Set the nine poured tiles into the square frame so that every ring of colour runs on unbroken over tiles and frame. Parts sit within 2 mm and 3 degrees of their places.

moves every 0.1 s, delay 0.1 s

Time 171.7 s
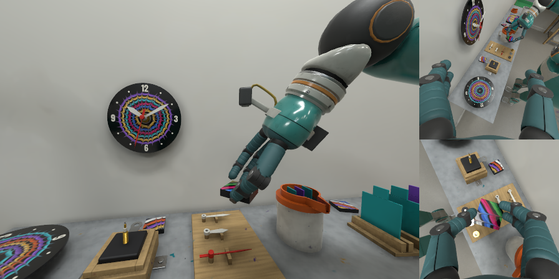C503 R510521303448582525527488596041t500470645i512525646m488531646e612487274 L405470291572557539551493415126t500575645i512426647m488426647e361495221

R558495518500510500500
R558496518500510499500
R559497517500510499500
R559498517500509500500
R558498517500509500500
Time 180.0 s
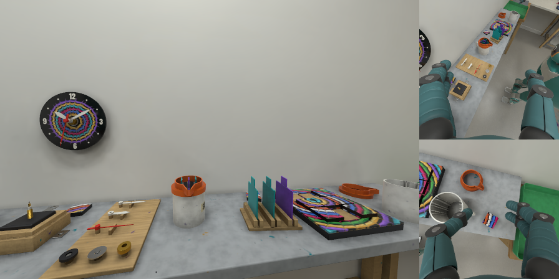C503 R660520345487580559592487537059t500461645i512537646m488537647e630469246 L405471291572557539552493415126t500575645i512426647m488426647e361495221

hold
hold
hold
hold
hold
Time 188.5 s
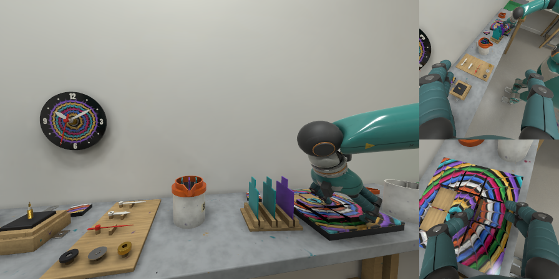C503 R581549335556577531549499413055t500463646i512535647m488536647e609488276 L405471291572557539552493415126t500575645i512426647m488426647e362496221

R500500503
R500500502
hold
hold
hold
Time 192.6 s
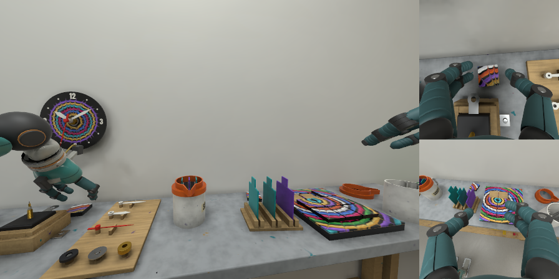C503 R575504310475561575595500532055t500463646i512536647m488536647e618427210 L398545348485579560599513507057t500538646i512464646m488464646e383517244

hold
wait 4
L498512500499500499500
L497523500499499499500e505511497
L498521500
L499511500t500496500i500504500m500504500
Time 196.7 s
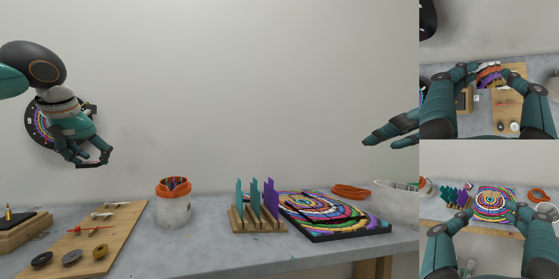C503 R575504310475561575595500532055t500463646i512536647m488536647e617428210 L413518344488579560599512505041t500530645i512474646m488469647e384507253

B500474500
B500473500
B500471501
B500469501
B500468500
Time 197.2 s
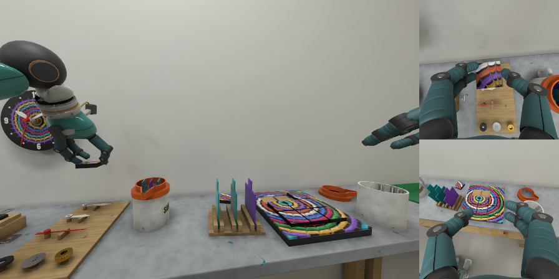C503 R575504310475561575595500532055t500463646i512536647m488536647e617428210 L413518344488579560599512505041t500530645i512474646m488469647e384507253

B500467500
B500465501
B500464501
B500463500
B500462500
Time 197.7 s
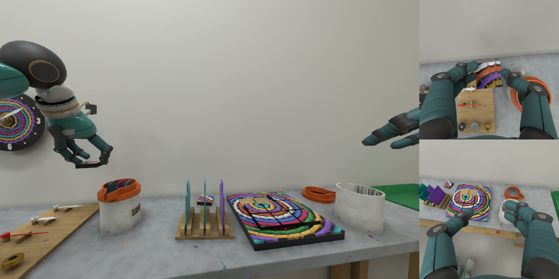C503 R575504310475561575595500532055t500463646i512536647m488536647e616428210 L413518344488579560599512505041t500530645i512474646m488469647e383507253

B500462501
B500461501
B500461501
B500461500
B500460500
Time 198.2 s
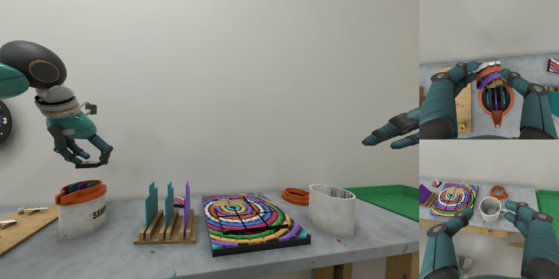C503 R575504310475561575595500532055t500463646i512536647m488536647e616428210 L413518344488579560599512505041t500530645i512474646m488469647e383507253

B500461501
B500461501
B500462501
B500462500
B500463500
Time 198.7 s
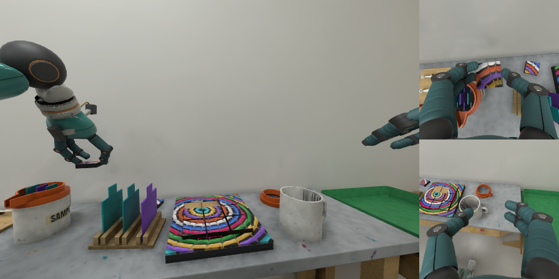C503 R575504310475561575595500532055t500463646i512536647m488536647e616428210 L413518344488579560599512505041t500530645i512474646m488469647e383507253

B500464501
B500465501
B500466500
B500468500
B500470501
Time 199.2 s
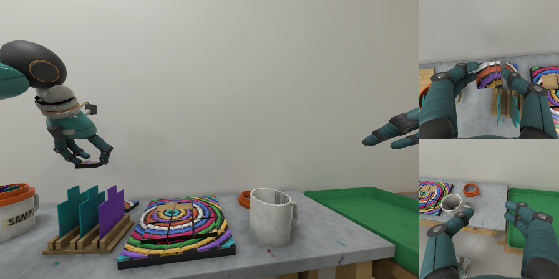C503 R575504310475561575595500532055t500463646i512536647m488536647e616428210 L413518344487579560599512505041t500530645i512474646m488469647e384507253

B500471501
B500473500
B500475500
B500476500
B500478501
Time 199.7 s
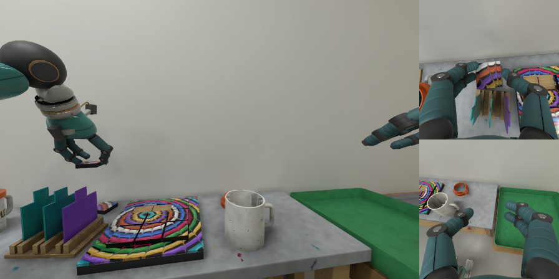C503 R575504310475561575595500532055t500463646i512536647m488536647e617428210 L413518344487579560599512505041t500530645i512474646m488469647e384507253

B500481501
B500483500
B500486500
B500488500
B500490500
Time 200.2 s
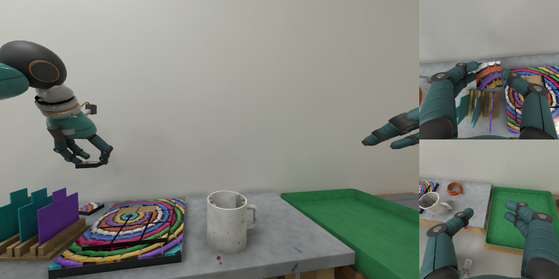C503 R575505310475561575595500532055t500463646i512536647m488536647e617428210 L413518344487579560599512505041t500530645i512474646m488469647e385507253

B500493500
B500495500
hold
hold
hold
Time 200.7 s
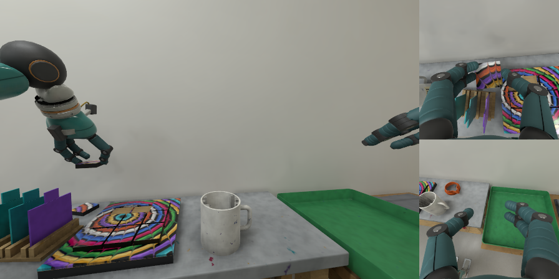C503 R575504310475561575595500532055t500463646i512536647m488536647e618428210 L413518344487579560599512505041t500530645i512474646m488469647e385507253

L511508498
L523519496500501500500
L530532495500502500500
L532540495500502500500
L528539495500502500500e513524496
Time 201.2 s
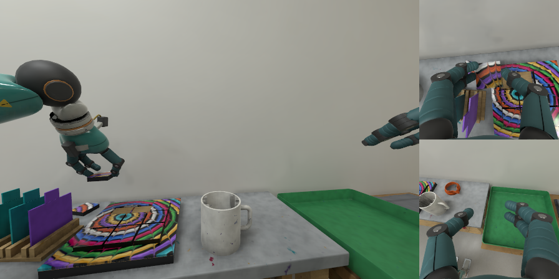C503 R575505310475561575595500532055t500463646i512536647m488536647e618428210 L423529342489579560599512503041t500530645i512474646m488469647e388512253

L523534496500502500500e512521495
L517526497
L513518498500501500500
L507510499
hold
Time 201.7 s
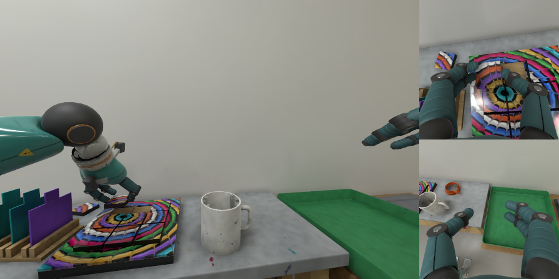C503 R575505310475561575595500532055t500463646i512536647m488536647e618428210 L433544340490579560599512500041t500530645i512474646m488469647e394522252

hold
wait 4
L500507501501501499500
L501514502502501499500
L500513501501501499500
L500507500
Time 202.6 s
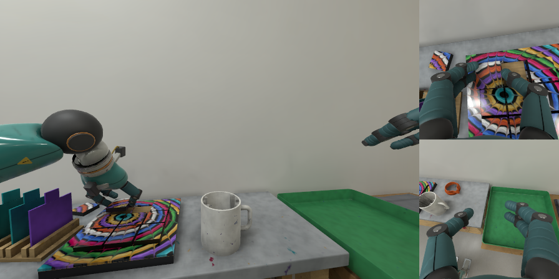C503 R575505310475561575595500532055t500463646i512536647m488536647e618428210 L434547341491578562599511499041t500530645i512474646m488469647e394523250

L500504500
Lt500498500m500504499
Lt500499500m500501500
L501499500t500501500i500499500m500499500
Lt500502500i500497500m500498500
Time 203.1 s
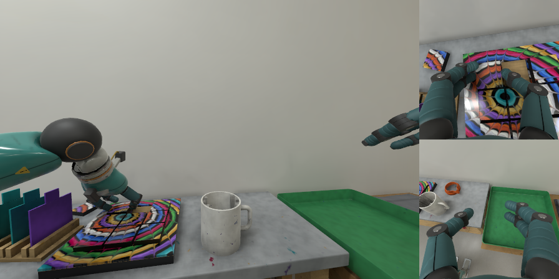C503 R575505310475561575595500532055t500463646i512536647m488536647e618428210 L434549341492578562599511499042t500530646i512474646m488469647e394524249

Lt500503500i500496500m500497500
Lt500504500i500495500m500496500
Lt500504500i500494500m500497500
Li500495501
Lt500502500i500496501
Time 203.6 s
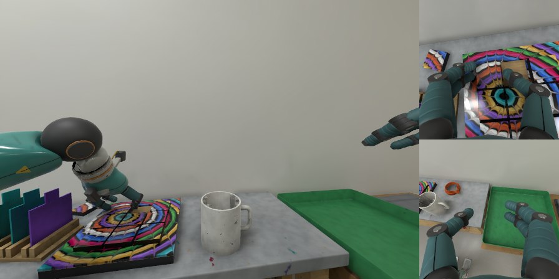C503 R575505310475561575595500532055t500463646i512536647m488536647e618428210 L434549341492578562599511499050t500535646i512469646m488465647e394524250

L499497500t500503500i500496500m500497500
L499491500
L497483500500497500500m500498500
L490473500500491500500
L482465499500485501500i500499500e492472514
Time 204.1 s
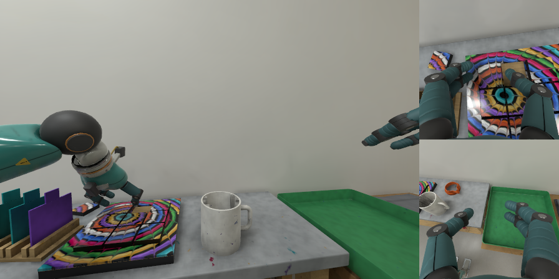C503 R575505310475561575595500532055t500463646i512536647m488536647e618428210 L433545341491578562599511501058t500538646i512463646m488463647e394522251

L478459500500481501500e487457519
L477458500500479501500e489452519
L479464499499481500500e493456515
L481470500500485500500e494462509
L483480500500489501500e494471504
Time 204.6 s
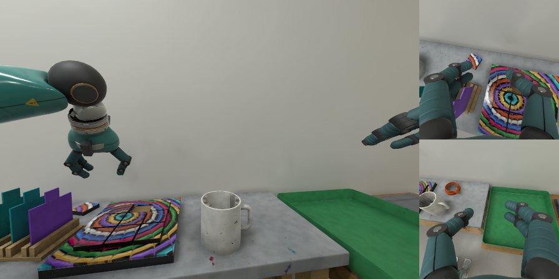C503 R575504310475561575595500532055t500463646i512536647m488536647e618427210 L422524340471578555594511533058t500538646i512463646m488463647e389502259

L487488499499493501500e495481502
L493495500499497500500e497491500
hold
hold
hold
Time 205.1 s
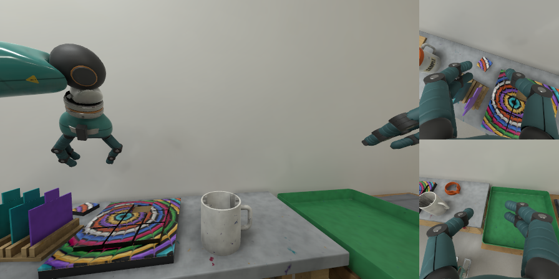C503 R575504310475561575595500532055t500463646i512536647m488536647e618428210 L416518340464578551589512544058t500538646i512463646m488463647e387492260

hold
hold
B507498499
B519496497
B528494496
B527494496
